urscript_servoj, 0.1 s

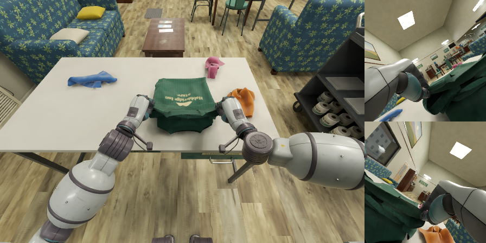R joints 70 66 -87 134 -36 -61 100, 614 -170 922, 69 13 -71, 70 12 70, 0, tips 21 48 154, 30 64 155, 6 60 154. L joints 17 31 -18 133 -13 -39 39, 627 146 919, 69 -13 -71, -70 13 -70, 0, tips 22 -49 154, 30 -68 156, 6 -61 155. Torso joints 472. Base. Head 0 55. Camera 192 0 1422, 57 0 -82, 0 -100 0
servoj([1.2252, 1.1438, -1.5120, 2.3429, -0.6303, -1.0674, 1.7486]) # right
rq_move(255) # right
set_thumb([0.021, 0.048, 0.154]) # right
set_index([0.030, 0.064, 0.155]) # right
set_middle([0.006, 0.060, 0.154]) # right
servoj([0.2969, 0.5330, -0.3204, 2.3157, -0.2322, -0.6885, 0.6796]) # left
rq_move(255) # left
set_thumb([0.022, -0.049, 0.154]) # left
set_index([0.030, -0.068, 0.156]) # left
set_middle([0.006, -0.061, 0.155]) # left
set_torso([0.472])
set_base([0.000, 0.000, 0.0000])
set_head([-0.0007, 0.9606])

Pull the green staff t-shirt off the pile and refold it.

servoj([1.2359, 1.1455, -1.5033, 2.3553, -0.6125, -1.0804, 1.7426]) # right
set_thumb([0.023, 0.067, 0.147]) # right
set_index([0.029, 0.049, 0.149]) # right
set_middle([0.006, 0.055, 0.152]) # right
servoj([0.3082, 0.5336, -0.3194, 2.3265, -0.2393, -0.7008, 0.6841]) # left
set_thumb([0.024, -0.070, 0.147]) # left
set_index([0.029, -0.053, 0.150]) # left
set_middle([0.007, -0.055, 0.152]) # left
set_torso([0.471])
set_head([-0.0007, 0.9587])
